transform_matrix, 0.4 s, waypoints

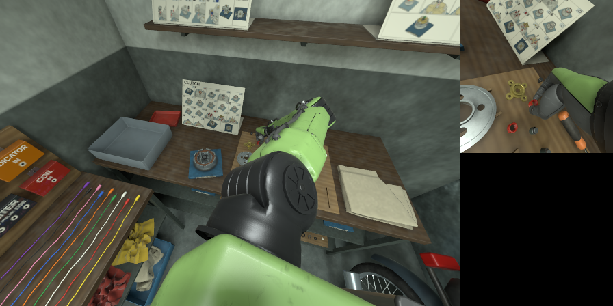R 175 -722 61, -1 1 -100, 68 -74 -1, 5, tips 15 32 124, 16 60 125, 7 44 66, -10 42 59. Base. Head -66 52. Camera 80 -69 762, 25 -56 -79, -91 -41 0
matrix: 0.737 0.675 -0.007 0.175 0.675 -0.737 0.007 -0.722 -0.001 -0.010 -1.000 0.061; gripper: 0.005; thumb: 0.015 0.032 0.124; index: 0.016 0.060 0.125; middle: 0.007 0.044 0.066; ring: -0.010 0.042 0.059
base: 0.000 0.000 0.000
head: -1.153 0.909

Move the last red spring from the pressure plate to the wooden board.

matrix: 0.736 0.677 0.002 0.169 0.677 -0.736 -0.006 -0.724 -0.003 0.006 -1.000 0.056; gripper: 0.000; thumb: 0.016 0.038 0.122; index: 0.017 0.055 0.124; ring: -0.010 0.041 0.060
